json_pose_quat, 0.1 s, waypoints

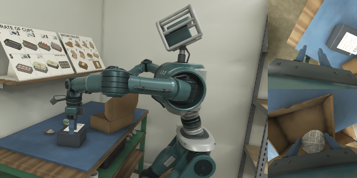R 354 -264 119, 0 0 -100, -53 -85 0, 79. L 518 191 152, 3 0 -100, 10 -99 0, 40. Base. Camera 218 1002 518, 4 -98 -19, -100 -5 6
{"right": {"position": [0.354, -0.264, 0.119], "rotation": [0.001, 0.962, -0.274, 0.002], "gripper": 0.079}, "left": {"position": [0.518, 0.191, 0.152], "rotation": [0.001, 0.999, 0.052, 0.016], "gripper": 0.040}, "base": [0.000, 0.000, 0.000]}

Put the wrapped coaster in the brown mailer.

{"right": {"position": [0.354, -0.261, 0.093], "rotation": [0.000, 0.962, -0.274, 0.002], "gripper": 0.076}, "left": {"position": [0.517, 0.192, 0.152], "rotation": [0.000, 0.998, 0.053, 0.017]}}
